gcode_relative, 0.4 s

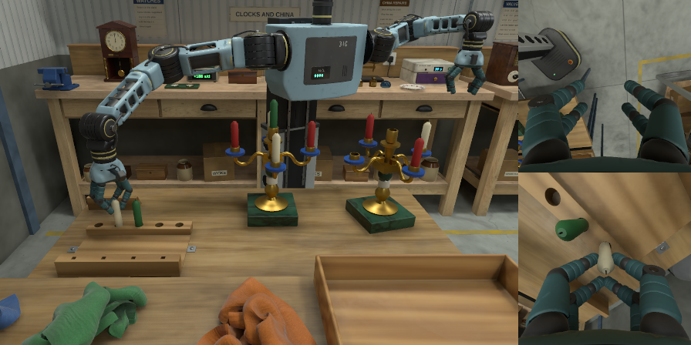R 143 -710 80, 0 0 -100, 34 -94 0, 14, tips 18 -14 130, 19 16 131, -19 5 127, -19 -6 127. L 261 470 312, 0 0 -100, 57 82 0, 52, tips 19 34 131, 19 -34 131, -19 -34 131, -19 34 131. Base. Camera 1092 -750 574, -81 41 -42, 45 89 1

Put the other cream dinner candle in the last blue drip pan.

T1 G91 G1 X1.4 Y0.8 Z41.2 A0.0 B0.0 C0.0 S0.0
T1 M100 (thumb) 0.0 -1.4 1.2
T1 M100 (index) 0.0 1.0 1.0
T1 M100 (middle) 0.0 0.0 1.1
T1 M100 (ring) 0.0 -1.1 1.1
T2 G91 G1 X0.0 Y0.0 Z0.0 A0.0 B0.0 C0.0 S52.1
